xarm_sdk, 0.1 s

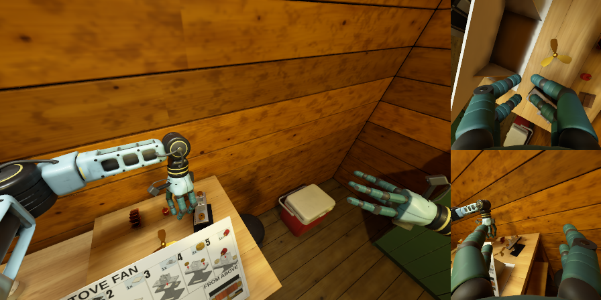R 438 -328 370, 60 80 -7, 73 -57 -37, 112, tips 19 -66 131, 19 66 131, -19 66 131, -19 -66 131. L 411 165 240, -33 -1 -95, 59 78 -21, 13, tips 19 15 131, 19 -15 131, -19 -15 131, -19 15 131. Base. Camera 139 5 714, 78 5 -62, 7 -100 0
right.set_servo_cartesian([437.8, -328.0, 369.8, -100.7, -68.0, -26.7])
right.set_gripper_position(850)
right.move_thumb(18.6, -65.8, 131.2)
right.move_index(18.6, 65.7, 131.2)
right.move_middle(-18.6, 65.7, 131.2)
right.move_ring(-18.6, -65.7, 131.2)
left.set_servo_cartesian([411.2, 164.8, 239.5, -167.4, -14.5, 139.5])
left.set_gripper_position(101)
left.move_thumb(18.9, 14.9, 131.1)
left.move_index(18.6, -14.6, 130.9)
left.move_middle(-18.6, -14.5, 131.1)
left.move_ring(-18.6, 14.9, 131.1)
base.move(0.0, 0.0, 0.0)

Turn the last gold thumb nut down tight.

right.set_servo_cartesian([437.7, -328.2, 369.8, -100.7, -68.0, -26.7])
left.set_servo_cartesian([404.9, 161.7, 236.8, -167.6, -8.8, 121.7])
left.set_gripper_position(105)
left.move_thumb(18.9, 15.1, 131.2)
left.move_index(18.6, -15.2, 131.2)
left.move_middle(-18.6, -14.9, 131.2)
left.move_ring(-18.6, 14.6, 131.3)
base.move(0.1, 0.1, 0.0)
